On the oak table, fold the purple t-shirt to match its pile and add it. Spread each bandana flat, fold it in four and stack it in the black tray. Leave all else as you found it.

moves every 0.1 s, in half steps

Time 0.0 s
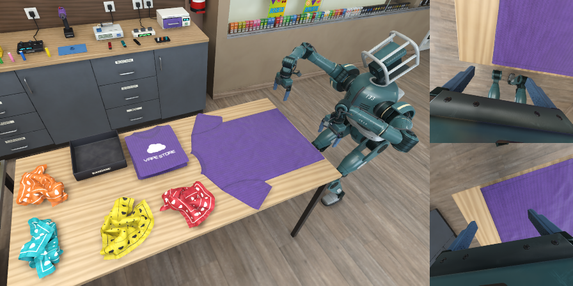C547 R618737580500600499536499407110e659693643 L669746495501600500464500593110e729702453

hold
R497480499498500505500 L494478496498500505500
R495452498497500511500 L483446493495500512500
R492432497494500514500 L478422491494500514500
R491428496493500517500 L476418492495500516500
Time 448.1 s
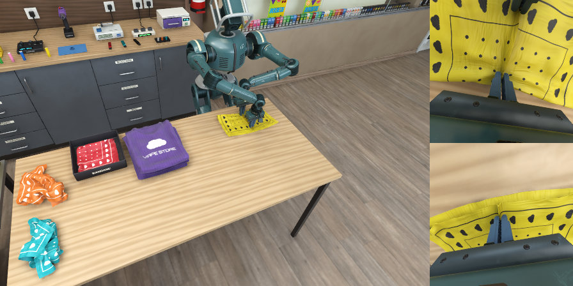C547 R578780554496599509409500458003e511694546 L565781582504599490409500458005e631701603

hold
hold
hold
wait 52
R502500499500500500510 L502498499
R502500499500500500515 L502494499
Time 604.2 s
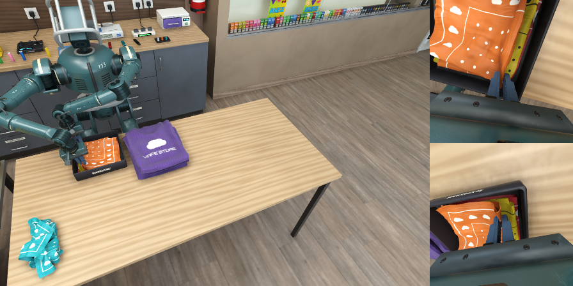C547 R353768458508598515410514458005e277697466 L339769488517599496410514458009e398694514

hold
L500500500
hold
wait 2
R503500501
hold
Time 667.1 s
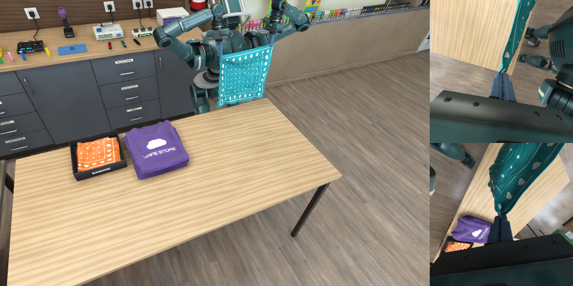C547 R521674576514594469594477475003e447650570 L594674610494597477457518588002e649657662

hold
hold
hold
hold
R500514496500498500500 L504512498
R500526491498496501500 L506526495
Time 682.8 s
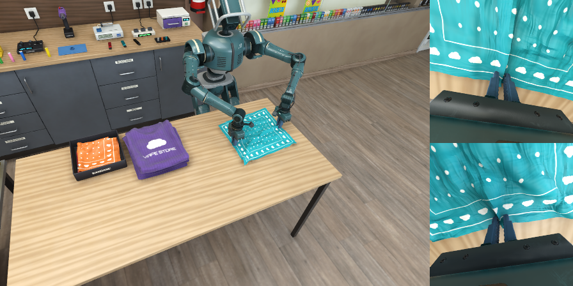C547 R549780514500600500542500409011e483702543 L623781556500600499458501591011e646701623

R498506501500500500497 L502506499502498499497
hold
R499506498500500500503 L501506502501500502500
hold
R498506501500500500497 L501506502500500500497
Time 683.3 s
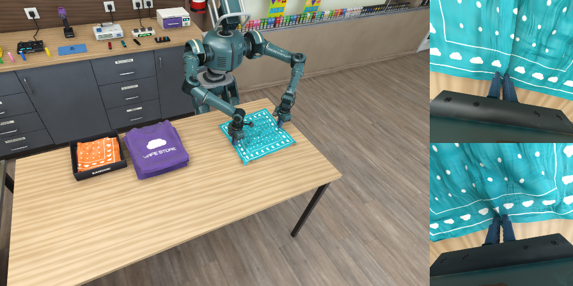C547 R549780514500600499542499409008e483702543 L623781556500600500458500591004e646701623

hold
L501506502500500500504
R499506498501500502504
R499506498501500502495 L500506500500500500495
hold
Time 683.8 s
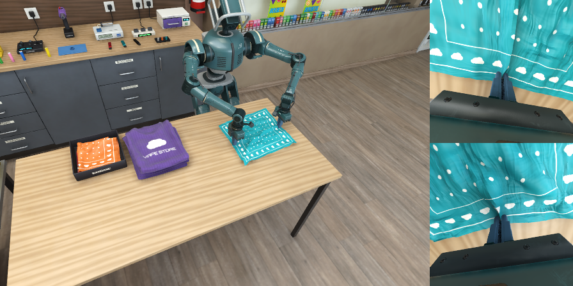C547 R549780514500600500542500409003e483702543 L623781556500600499458501591003e646701623

hold
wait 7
R498488501 L503488501
R495472503 L504472500
R495456503e487470500 L505456497e504490503
R496450505e487468502 L505450497e504476503
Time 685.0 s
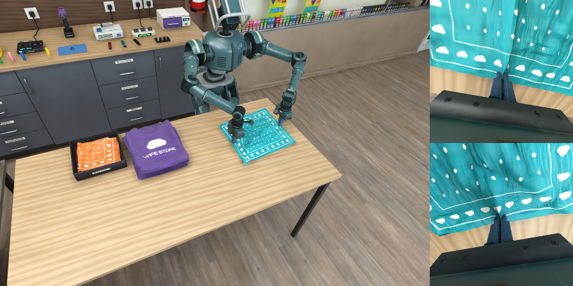C547 R548775514500600500543500409003e481698542 L624776556500600500458500591002e647699624

R496444505e488466499 L505446497e500468504
R495442503502500499500 L504442495e501472502
R497438504 L504436495502500499500e499470503
R499436503 L504436495
R498434501 L504434495
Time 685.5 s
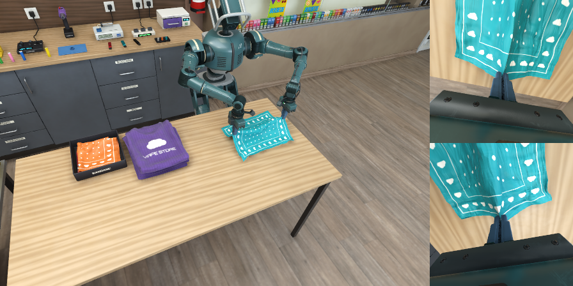C547 R547759515500600500543500409003e478690543 L625759555500600500458500591002e647691625

R498432501 L504432495
R498432501 L504430494
R498432501 L504432494
R500432500 L504434494e492470497
R500434500 L504436494e490466498
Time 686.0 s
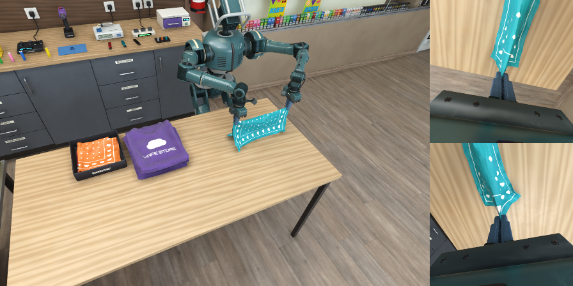C547 R547740515500600500542500409003e477682544 L626740553500600500458500591002e646683625

R502438499 L503438492
R502442499 L503442492
R502446495 L503446492
R503450492 L504450494
R504454491 L504454494
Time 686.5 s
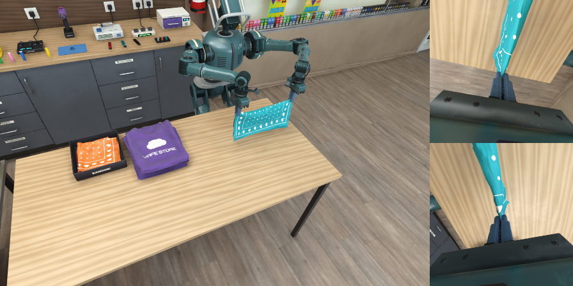C547 R547724514500600500543500409003e478675546 L627725551500600500458500591002e643677624

R506464490 L504464491
R508488485 L508488485
R510510477 L509512478
R510526477 L509526478
R507530483 L507530483e495508489
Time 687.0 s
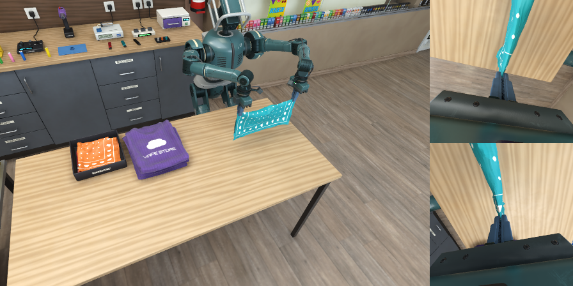C547 R549722510500600500543500409003e484675546 L629723547500600500458500591002e640677620

R502532495 L504532494
R497536504 L499536503
R495542512 L497540511
R494544514 L494544514
R491542518 L492544520
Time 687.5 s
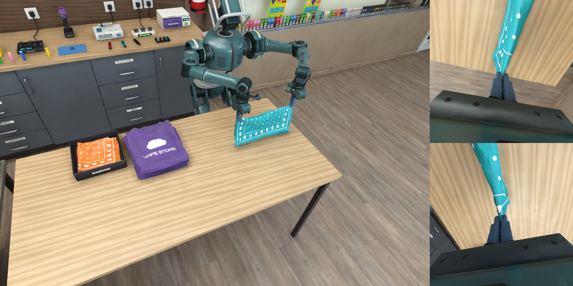C547 R549733511500600500543500409003e481680545 L629733548500600500458500591002e642681621

R489542522e479510498 L491542522
R489540526e475508499 L487540527
R487540531e475508499 L486538530
R483538533 L486538534e517504525
R483538536 L483538536
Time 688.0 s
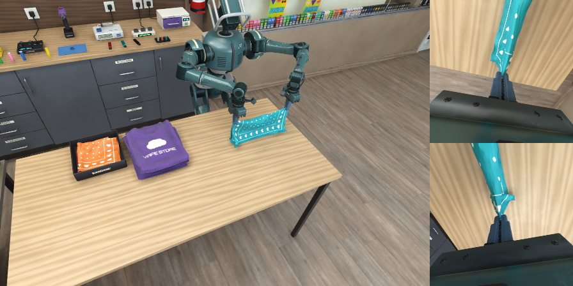C547 R545744518500600500543500410003e474682544 L625744556500600500458500591002e647684627

R483538538 L481536537
R482540539503500501500 L483538538501500502500
R482540539 L483540538504500503500
R483540536504500503500 L483540538
R483540538504500503500 L482540539503500501500
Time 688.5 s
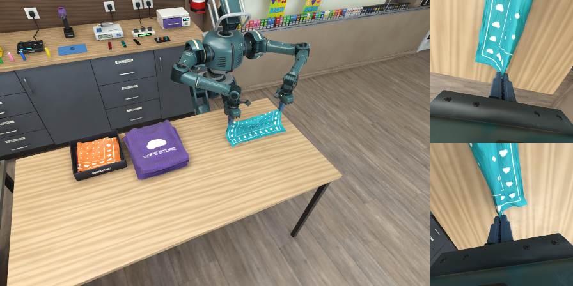C547 R540755529499600502543502410003e468686544 L620755566499600502458498591002e651688632

R482540539504500503500 L483540538504500503500
R482538539505500502500 L483538538504500503500
R482536539505500502500 L482538539505500502500
R482536539505500502500 L482536539505500502500e505506509
R482536539506500504500 L482534539506500504500e504506507
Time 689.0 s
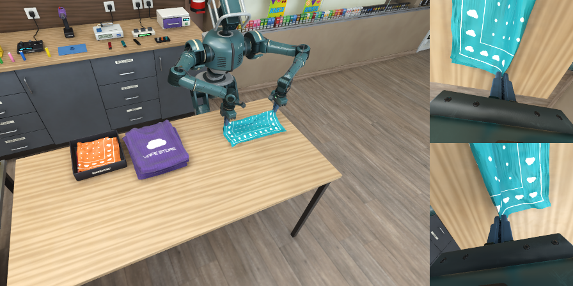C547 R536765540497600506542506410003e464691545 L615766577497600506458494590002e653692636

R482534539509500504500 L483532538509500504500e504514507
R483530538509500504500e491510500 L483532538509500504500
R483528538508500503500e496506500 L482530539508500503500
R483524538508500503500 L482524539506500504500
R482524539509500504500 L483522538509500504500
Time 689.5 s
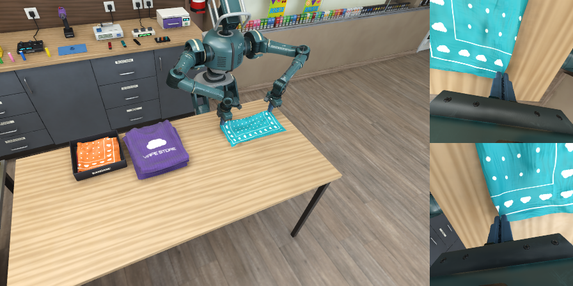C547 R531773550494599513542514410003e462694545 L610774587494599513458486590002e655695637

R483518538509500504500 L485518537509500504500
R483514536506500504500 L483516538508500503500
R483510536506500504500 L483512536506500504500
R484508535508500503500 L483508533506500504500
R485508532508500503500 L485506532508500503500
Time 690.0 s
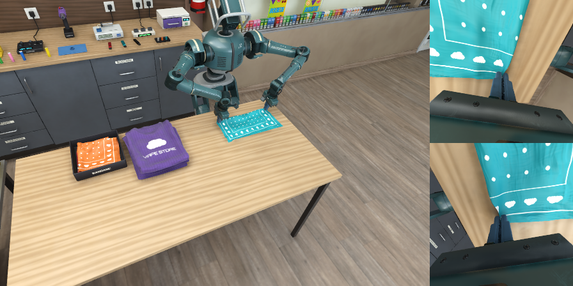C547 R526777560491598520542522412003e460697545 L606778597491598520459478588002e656697640

R486506530506500504500 L487504531508500503500
R487504527506500504500 L488504529506500504500
R492500515 L493502517
hold
R500500500
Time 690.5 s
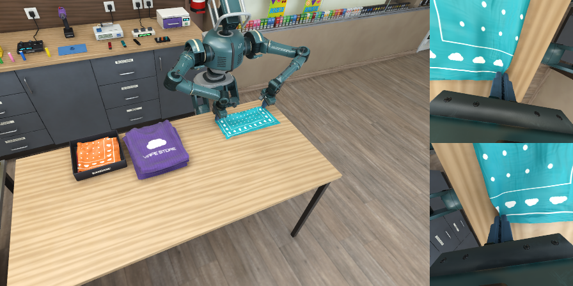C547 R523778565489597524541526413003e459698545 L603778603489597524459474587002e656698641

hold
R500500500500500500510 L500500500500500500510
R501500502500500500508 L500500500500500500508
R499500503500500500512 L498500501500500500516
hold
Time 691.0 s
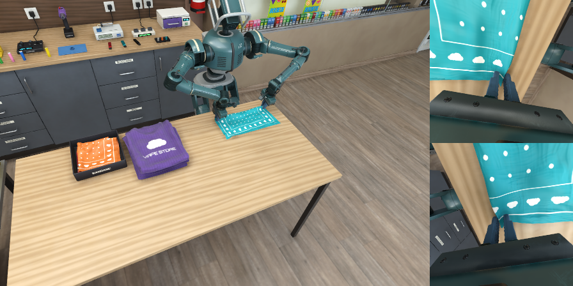C547 R523778566489597524541526413017e459698545 L603778603489597524459474587016e656698641

R498496501498500501510 L499496503500500500510
R498478501497502499500 L501478502497498499500
R500460500495506498500 L500458500495494496500
R500454500493508499500 L500452500495492494500
R502458499493508499505e496472505 L500458500495492496505
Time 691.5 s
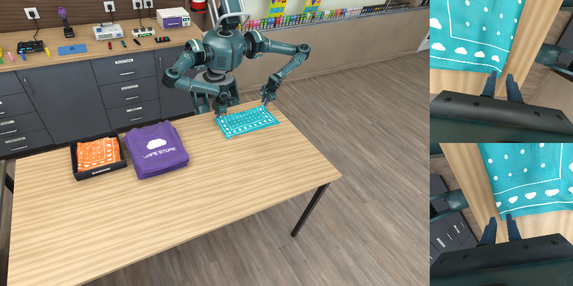C547 R523770566491598520537522410026e457694546 L603770603491598520455478586026e657695644

R505470497494516501500 L497470499495484496500
R511480490495526503500 L495480498495474494503
R519486479496530505500 L489484492495470494500e499484498
R529486469496532505506 L483486489497468495504
R540488459496534505500 L477488487496466493500
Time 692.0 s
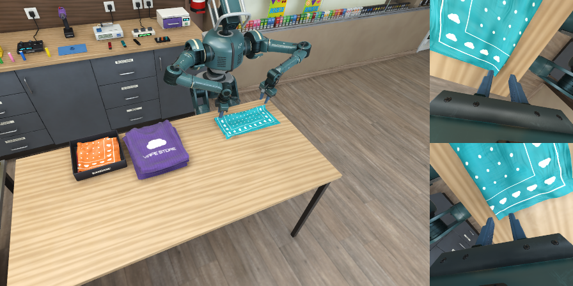C547 R528764560492598517512518402033e459690546 L600764601492599514433485572034e657692644

R547490456495534503500 L474490484496466493500
R542492460495528503500 L475490486495472496500
R535494468496520502503 L478494489496478497503
R531494473496518502500 L481496489498482496500
R531496473496518502500 L481496489498482496500
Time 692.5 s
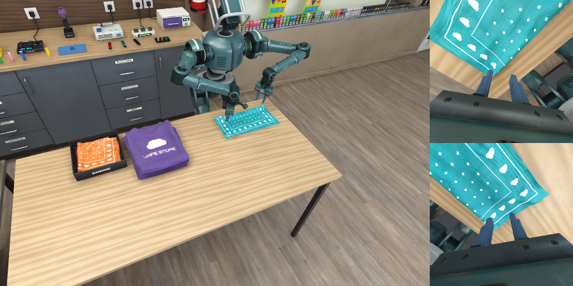C547 R539762551494599515489515402036e468689544 L594762598495599509417490555037e654690638

R532496475496518502500 L481496489498480496500
R531498477496520502503 L481498489496480497504
R531498477496520502500 L483498489496482497500
R530498480496518502500 L482498491498482496500e486488478
R528498484496518502500 L482500491498480496500
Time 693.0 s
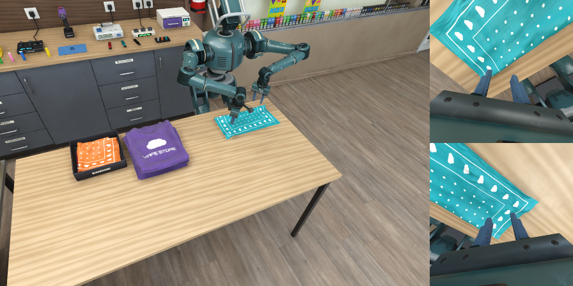C547 R547762545494599514471512405039e477689543 L589762595497600506408495539041e651688632

R526498489496518502503 L482500491496480497503
R527498491496518502500 L484500490496482497500
R525500492496520502500e528492501 L484500490497482499500
R522500495499520503500 L481502489497482499500
R522500500498518501504 L482502491497482499500
